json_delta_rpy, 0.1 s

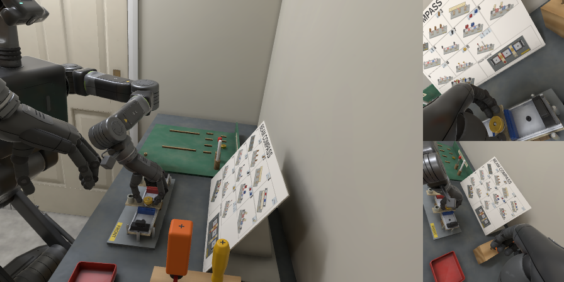R 518 -351 312, 0 0 -100, 64 77 0, 64, tips 14 7 124, 21 86 126, 4 87 126, -13 87 122, -27 89 109. L 522 -60 76, 0 1 -100, -91 -42 0, 32, tips 15 -24 124, 24 -70 125, 6 -71 125, -10 -40 66, -21 -40 59. Base. Camera 846 -651 593, -23 87 -43, 94 31 11

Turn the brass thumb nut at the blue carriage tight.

{"left": {"grip": 0.24, "thumb": {"thumb_x": -0.1, "thumb_y": -2.1, "thumb_z": 0.5}, "index": {"index_x": 0.0, "index_y": 2.5, "index_z": 0.0}, "middle": {"middle_x": 0.0, "middle_y": 2.1, "middle_z": 0.0}}}
